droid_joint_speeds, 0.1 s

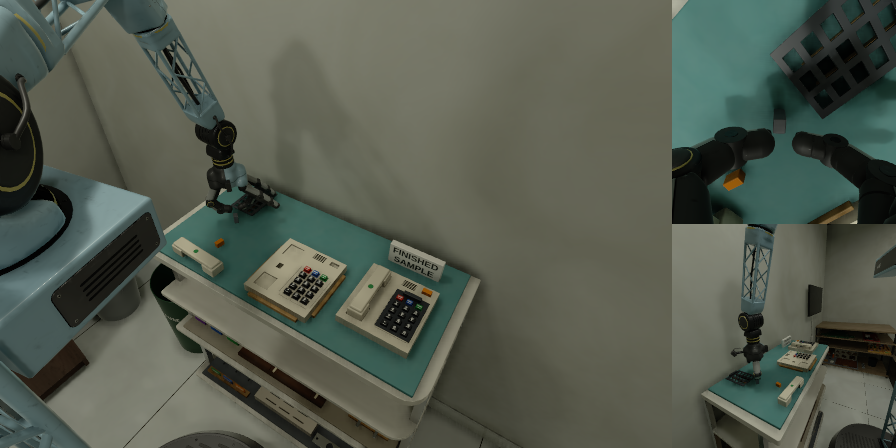R joints -27 77 -14 90 42 17 36, 693 173 63, 3 -4 -100, 60 -80 5, 15, tips 0 -21 158, 30 124 157, 0 18 161, -30 125 156. Torso joints 905. Base. Camera -98 -452 896, 69 25 -68, 37 -93 3

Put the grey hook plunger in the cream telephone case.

[-0.04, 0.10, -0.02, -0.07, 0.05, -0.04, 0.09, 0.90, 0.000, 0.000, 0.000, 0.000, 0.000, 0.000, 0.000, 0.000, 0.000, 0.000, 0.000, 0.000, 0.000, 0.000, 0.000, 0.00]
